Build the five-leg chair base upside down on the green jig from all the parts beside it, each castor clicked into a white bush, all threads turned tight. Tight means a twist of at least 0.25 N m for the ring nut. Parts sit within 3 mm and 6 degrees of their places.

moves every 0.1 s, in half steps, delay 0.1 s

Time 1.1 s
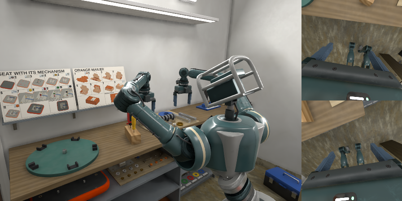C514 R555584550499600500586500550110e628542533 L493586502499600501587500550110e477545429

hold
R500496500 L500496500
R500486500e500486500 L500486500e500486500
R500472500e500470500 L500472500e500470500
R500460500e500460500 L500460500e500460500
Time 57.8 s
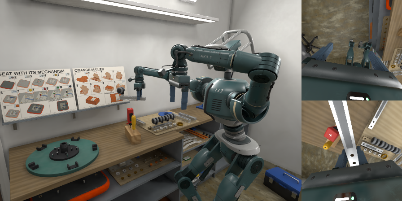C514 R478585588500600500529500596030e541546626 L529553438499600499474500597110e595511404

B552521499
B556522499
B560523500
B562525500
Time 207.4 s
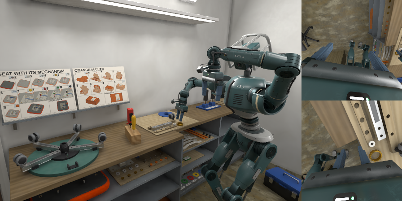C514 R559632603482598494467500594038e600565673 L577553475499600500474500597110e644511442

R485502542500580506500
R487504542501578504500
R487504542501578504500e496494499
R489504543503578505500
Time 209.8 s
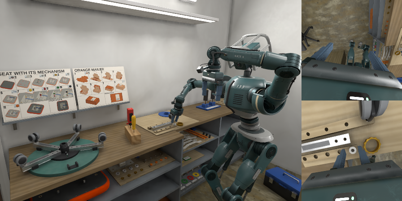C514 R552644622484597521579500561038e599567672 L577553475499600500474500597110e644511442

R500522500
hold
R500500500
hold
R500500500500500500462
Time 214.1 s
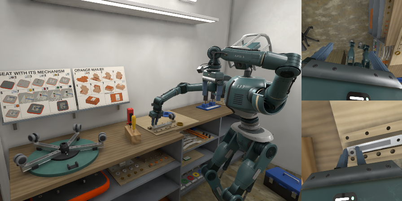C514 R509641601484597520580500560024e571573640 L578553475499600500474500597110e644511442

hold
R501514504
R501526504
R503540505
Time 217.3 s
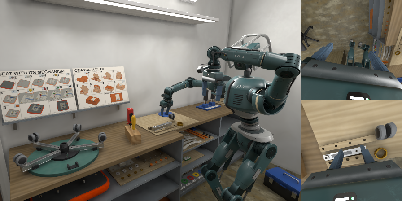C514 R533627629486598517579500561053e593565669 L577553475499600500474500597110e644511442

R570480578497500497500
R567488575
R559500567499500496500
R536516543
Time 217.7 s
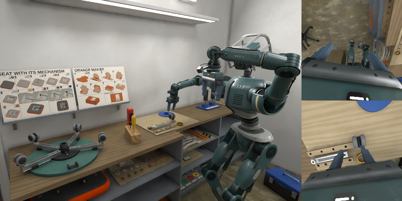C514 R550624647488598515579500561053e619561681 L578553475499600500474500597110e644511442

R516528519
R503522503500500500500
R500508500
hold
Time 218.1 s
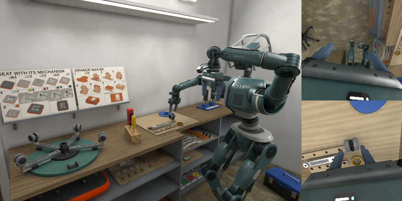C514 R552628650488598515579500561053e621561682 L577553475499600500474500597110e644511442

hold
hold
R498516499
R498534501
R498546501
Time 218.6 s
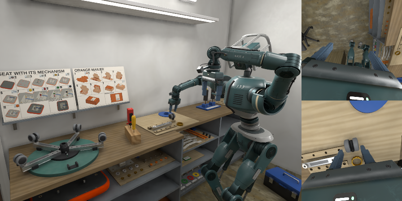C514 R552630650488598515579500561053e621561682 L577553475499600500474500597110e644511442

R500550500
R500544500500502500500
R500536500
R502520501500500500500
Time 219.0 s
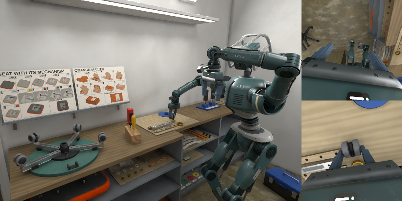C514 R552641650489598515579500561053e618562681 L577553475499600500474500597110e644511442

hold
hold
R500500500
R500500500500500500460
R500500500500500500460
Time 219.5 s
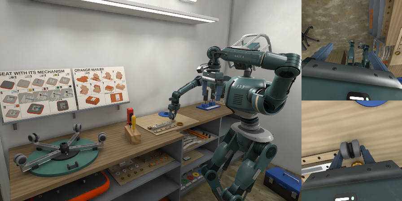C514 R552642650489598515579500561053e617562681 L577553475499600500474500597110e644511442

R500500500500500500460
R500500500500500500490
R500498500500500500490
R498484499500500500490
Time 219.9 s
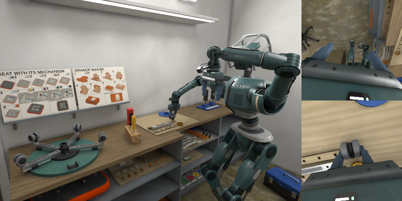C514 R552642650489598515579500561047e617562681 L577553475499600500474500597110e644511442

R498468501
R496450501500498500500
R489438493500492500500
R469446469502470501500
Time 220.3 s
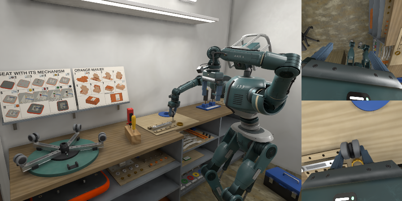C514 R551634650488598515578500562047e619561681 L577553475499600500474500597110e644511442

R448462445502450501500
R434476429501436502500
R428486419501428504500e430506474
R427490415501426504500e428502467
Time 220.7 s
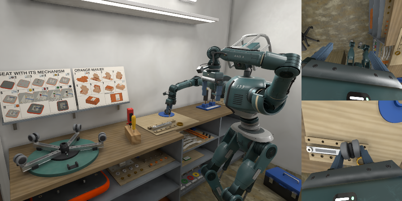C514 R539626637482598510548500588047e610563678 L577553475499600500474500597110e644511442

R427492415501424504500
R431492416499426502500
R431492416499426504500
R430492413499424504500
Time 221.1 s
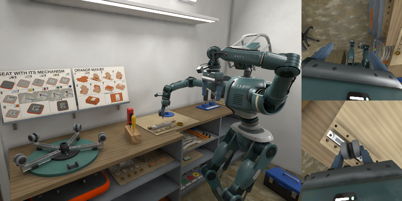C514 R523624618478597498493500600047e595564670 L577553475499600500474500597110e644511442

R433494416499426504500
R443508427499438504500e448506445
R455526443499450504500e459508452
R475536469499470502500
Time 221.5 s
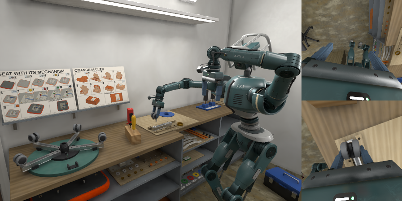C514 R510625601479597486445500583047e581565657 L577553475499600499474500597110e644511442

R494532492
R501520502
hold
hold
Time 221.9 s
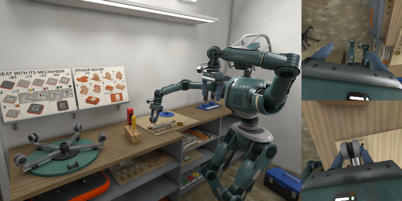C514 R508631599480597484438500578047e578568653 L577553475499600500474500597110e644511442

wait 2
R499504498499500502500
R499510496
R501510498499500502500
R500506500
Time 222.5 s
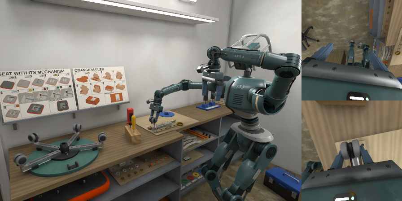C514 R508632598479596484438500578047e578568653 L577553475499600500474500597110e644511442

R500506500
R500508500
R500512500
R500512500
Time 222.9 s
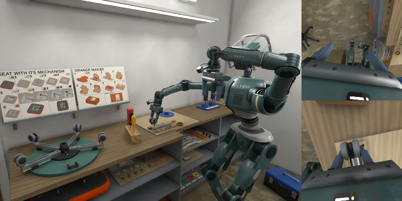C514 R507634598479596484438499578047e578569653 L577553475499600500474500597110e644511442

R500508500
hold
hold
hold
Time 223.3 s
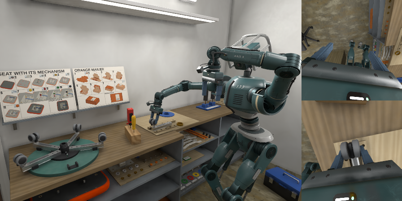C514 R507635598479596484438499578047e578570653 L577553475499600500474500597110e644511442

R500506500
R502516501
R502524501
R503528503502500499500
R505534503
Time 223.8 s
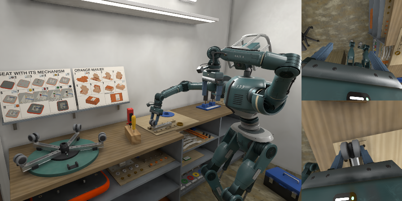C514 R508637598478596484438499578047e578571653 L578553475499600500474500597110e644511442

R507540506
R505540505
R505538505
R501524502
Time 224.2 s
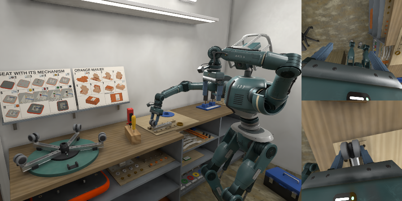C514 R508638598478596484438499578047e578571652 L578553475499600500474500597110e644511442

R499508502501500498500
R498498499
R500490500
hold
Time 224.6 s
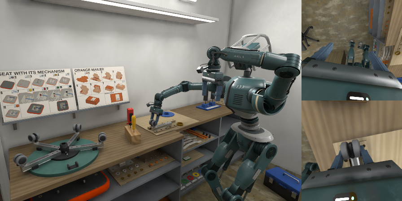C514 R507638598479596484438500578047e578571653 L577553475499600500474500597110e644512442

R500492500
hold
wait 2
R500504500
R500510500
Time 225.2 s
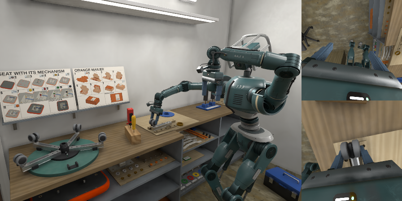C514 R507637598478596484438499578047e578571653 L577553475499600500474500597110e644511442

R502508501
R501504502
hold
hold
R502504501502500501510
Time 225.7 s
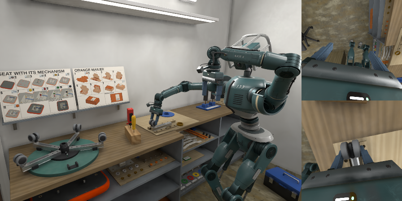C514 R507638598478596483438500578047e578571652 L577553475499600500474500597110e644511442

R502504501502500501505
hold
hold
R501492502
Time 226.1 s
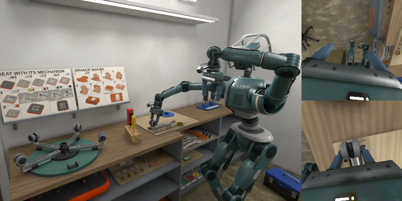C514 R508638598478596484438499578052e578571653 L577553475499600500474500597110e644511442

R505476505e502484507
R511458507e509478515
R516444510501500498500e510474517
R531448525503500495500
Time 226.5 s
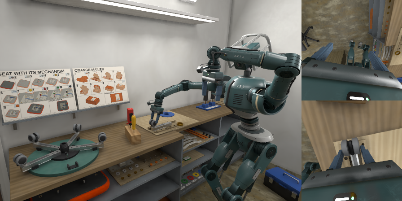C514 R509633599478596484438499578052e579568654 L577553475499600500474500597110e644511442

R553470541507500489500
R574494557510500484500
R587516564514500479500
R587530562516500479500
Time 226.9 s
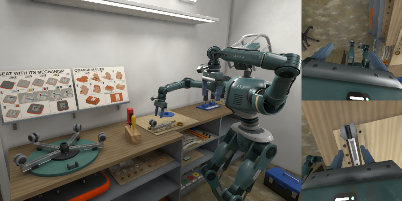C514 R522627609487599490438499578052e588565664 L577553475499600500474500597110e644511442

R580540558515500481500
R559544544510500486500
R529542522504500491500
R509530506
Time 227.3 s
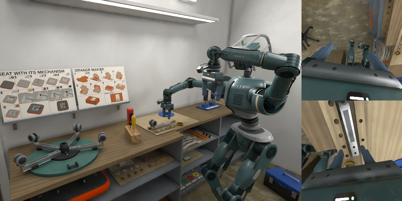C514 R537634620498600499438500578052e594566669 L578553475499600500474500597110e644511442

R502516501
hold
hold
hold
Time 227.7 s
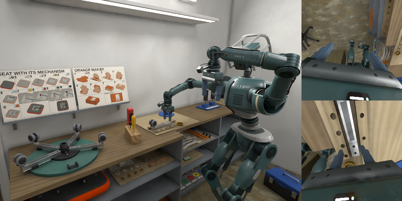C514 R538638621500600500438500578052e594567669 L577553475499600500474500597110e644511442

hold
R498508499500500500491
R498518499
R498526501
R498530501502500501500
R498530499e493504494
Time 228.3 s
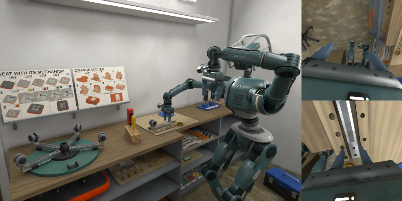C514 R537642621500600500438500578043e593568668 L577553475499600500474500597110e644511442

R500532500e493502494
R500530500
R500526500
R500518500
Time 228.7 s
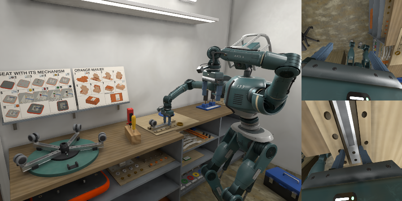C514 R537648621500600501438499578043e591569667 L578553475499600500474500597110e644511442

R500518500
hold
hold
R500506500
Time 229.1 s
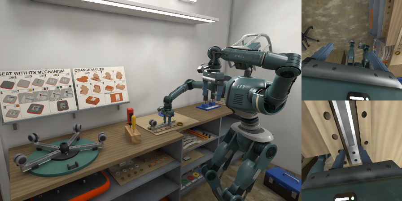C514 R537648621498600501438498578043e591569667 L578553475499600500474500597110e644511442

R500498500
R501496498
R501496496
hold
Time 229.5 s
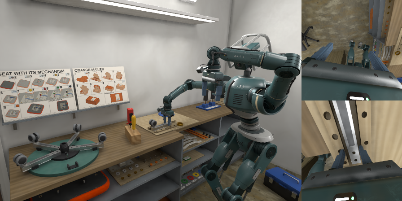C514 R537648621500600501438499578043e592569667 L577553475499600500474500597110e644511442

R501500498
R500510500
R500518500
R500514500
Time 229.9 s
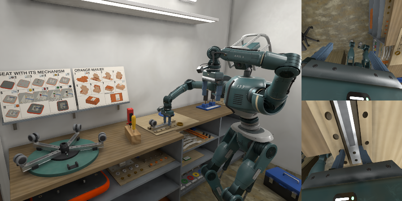C514 R537649620500600500438500578043e591569667 L577553475499600500474500597110e644511442

hold
hold
hold
R502500501500500500460
R502500501500500500460
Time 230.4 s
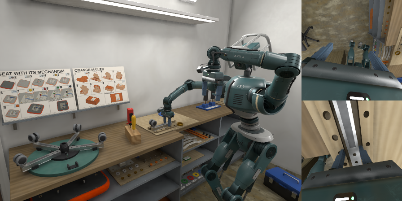C514 R537650620500600500438500578043e591570666 L577553475499600500474500597110e644511442

R500500500500500500460
R500500500500500500467
hold
hold
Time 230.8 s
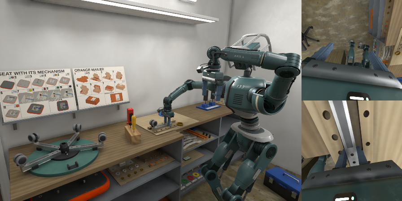C514 R537650620500600500438500578030e591570666 L577553475499600500474500597110e644511442

R500494500
R498480499
R495456495500496500500
R490432489498490501500
R484416483498482501500
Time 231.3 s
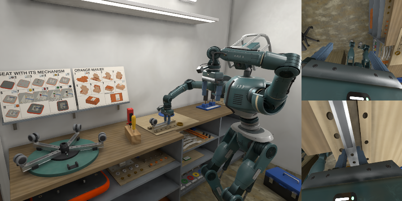C514 R537644620501600501436500577030e591569667 L577553475499600500474500597110e644511442

R476410475499474502500
R471406468499468502500e477472484
R469406467498464501500
R471406468498464501500
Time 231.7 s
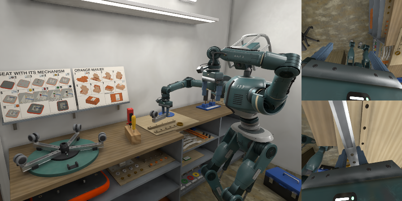C514 R532624614500600501421500561030e588564665 L577553475499600500474500597110e644511442

R471408468499466502500
R470408465499466502500
R470408465498466499500
R469410467498466499500
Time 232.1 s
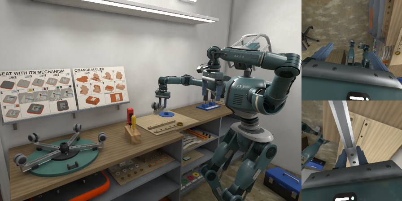C514 R525604607500600501407500537030e582558658 L577553475499600500474500597110e644511442

R471414470498468501500e473462460
R478428474498474501500
R484448481498482501500
R490472491499490502500
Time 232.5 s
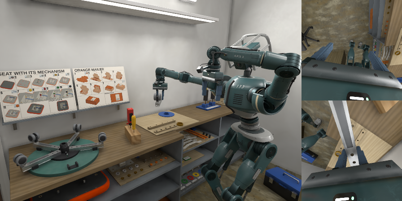C514 R520586600500600500401500514030e575550648 L577553475499600500474500597110e644511442

R497490497
hold
hold
R500498500496500499500 B501500500
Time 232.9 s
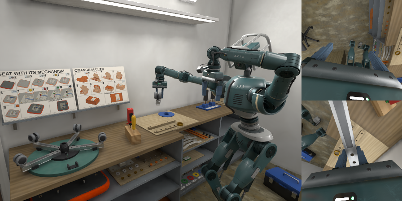C514 R519585600500600501401499513030e574550647 L577553475499600500474500597110e644511442

B504502500
B509504500
B516506500
B523509500
